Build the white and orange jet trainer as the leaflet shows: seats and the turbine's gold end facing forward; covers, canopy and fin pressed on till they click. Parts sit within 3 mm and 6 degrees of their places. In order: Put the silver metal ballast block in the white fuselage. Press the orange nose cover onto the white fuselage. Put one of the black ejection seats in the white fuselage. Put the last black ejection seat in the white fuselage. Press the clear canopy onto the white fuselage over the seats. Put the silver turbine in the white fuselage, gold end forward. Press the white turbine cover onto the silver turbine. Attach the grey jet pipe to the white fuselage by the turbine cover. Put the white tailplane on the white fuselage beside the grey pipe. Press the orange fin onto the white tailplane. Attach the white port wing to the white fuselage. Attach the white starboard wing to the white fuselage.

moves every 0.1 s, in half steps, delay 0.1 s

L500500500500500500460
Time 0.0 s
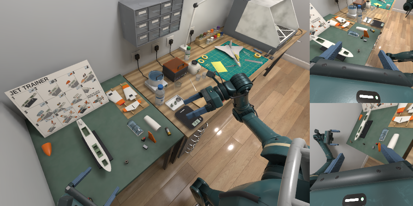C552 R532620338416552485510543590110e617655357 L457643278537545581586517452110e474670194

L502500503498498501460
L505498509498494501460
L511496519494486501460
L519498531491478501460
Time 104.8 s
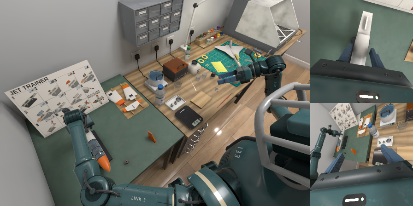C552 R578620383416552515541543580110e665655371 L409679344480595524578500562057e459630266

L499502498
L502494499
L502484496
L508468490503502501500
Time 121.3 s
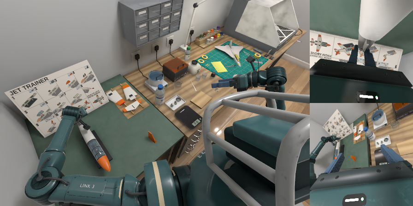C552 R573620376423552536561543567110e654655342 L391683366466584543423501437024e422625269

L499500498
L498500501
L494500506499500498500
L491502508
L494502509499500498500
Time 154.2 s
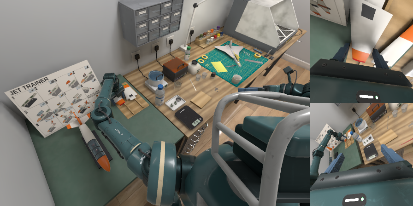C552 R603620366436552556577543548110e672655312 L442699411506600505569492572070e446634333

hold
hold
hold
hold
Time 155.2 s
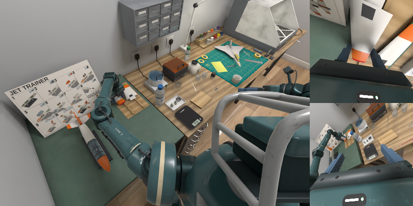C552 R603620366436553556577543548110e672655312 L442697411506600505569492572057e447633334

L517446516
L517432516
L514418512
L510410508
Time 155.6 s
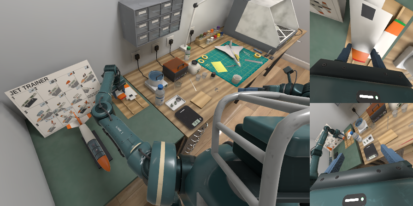C552 R603620366436552556577543548110e672655312 L445685414506600505569492572057e448629336

L505410504
L501418502
L500440500
L500462500
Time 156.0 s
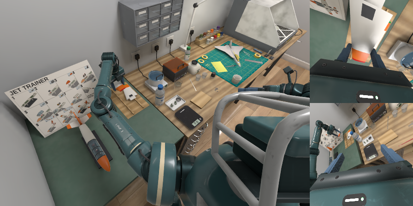C552 R603620366436552556577543548110e672655312 L446666415506600506569492572057e450622337

L500482500
hold
hold
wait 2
B500498500
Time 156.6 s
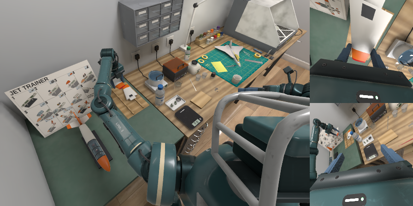C552 R603620366436552556577543548110e672655312 L446663415506600505569492572057e450620338

B502494500
B504487500
B506479501
B507473501
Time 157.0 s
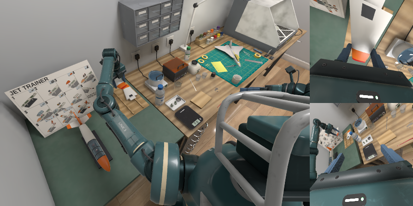C552 R607620367436553556577543548110e675655312 L450663415506600505569492572057e453620338

B508469500
B509467500
B509466500
B509467501
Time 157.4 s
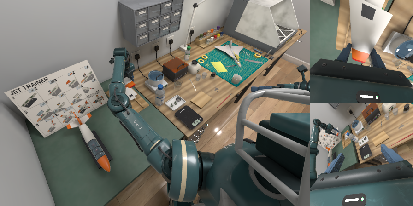C552 R621620369436553556577543548110e687655314 L463663417506600505569492572057e466620340

L500500500 B508469501
B507473500
B506477500
B505484500
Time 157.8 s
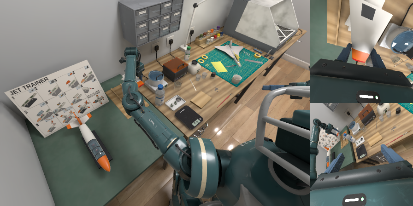C552 R634620371436552556577543548110e701655316 L476663419506600505569492572057e479620342

B503491500
hold
hold
hold
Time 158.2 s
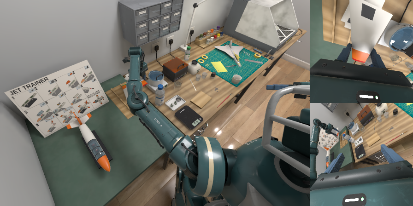C552 R637620372436552556577543548110e706655317 L480663420506600505569492572057e484620343

hold
hold
L496498493500496500500
L491494485498490501500
L481490472498482501500
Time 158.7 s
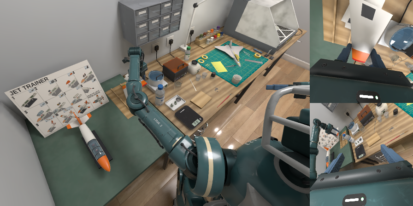C552 R637620372436552556577543548110e706655317 L479663419506600505568492573057e484620342

L474490462497474502500
L465492451496466500500
L462492446494464501500
L461492444494462501500
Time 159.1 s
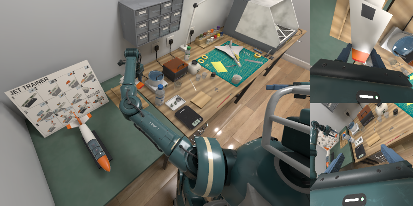C552 R637620372436552556577543548110e706655317 L474661412504600504554495584057e477620335

L463494443493462500500
L462496441495462499500
L462498441495462499500
L462500441493462500500
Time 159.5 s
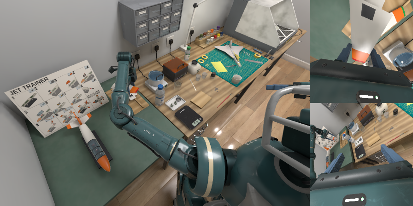C552 R637620372436552556577543548110e706655317 L466660399503600501528498596057e469620325

L462502441493462500500
L463502443495462499500
L463502443495460499500
L463504443495462499500
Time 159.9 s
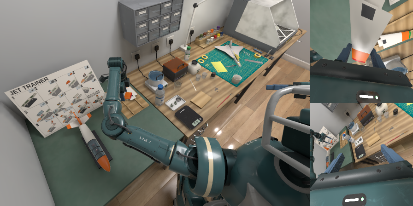C552 R637620372436552556577543548110e706655317 L458660387504600498500502600057e464622315

L463506443495462499500
L462508441493462497500
L463510443495462496500
L464512445495462496500
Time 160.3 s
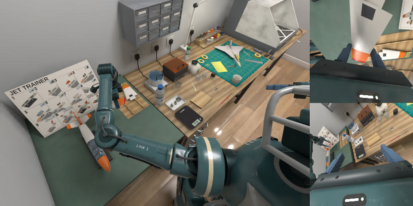C552 R637620372436552556577543548110e706655317 L450661375507600495471506596057e461623305

L464512445495462496500
L464516445495462496500
L465522446496462498500
L469524453496466498500
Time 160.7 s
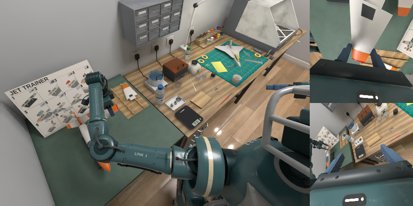C552 R637620372436552556577543548110e706655317 L442664363511599495446511584057e459624295

L474524462498470497500
L483520473498478497500
L491514485499486498500
L496506493
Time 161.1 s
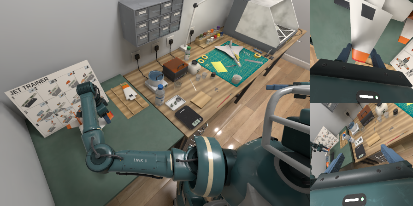C552 R637620372436552556577543548110e706655317 L437669355515599496430513570057e458624288

L499502498500498500500
L500500500
hold
hold
L510500508
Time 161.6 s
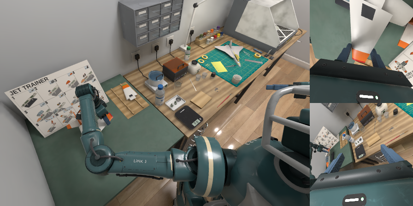C552 R637620372436552556577543548110e706655317 L436670354515599496427514567057e458624287

L518500515
L525500522
L530500526
L529502525
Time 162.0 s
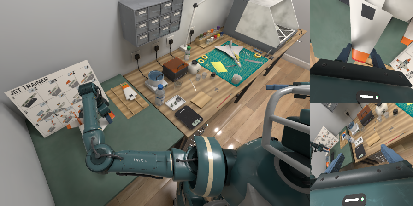C552 R637620372436552556577543548110e706655317 L439670356515599496427514567057e458624289

L526508519
L515520510
L505532501
L499538498501498502500
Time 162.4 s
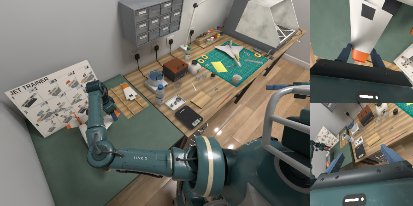C552 R637620372436552556577543548110e706655317 L445672360515599496427514567057e458624291

L499538498
L498536497
L497534495
L494524494
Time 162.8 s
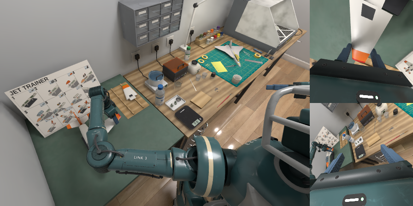C552 R637620372436552556577543548110e706655317 L445680360515599496427513567057e458624290

L492512495501500502500
L492502495
L494500494
L494500494e499506498
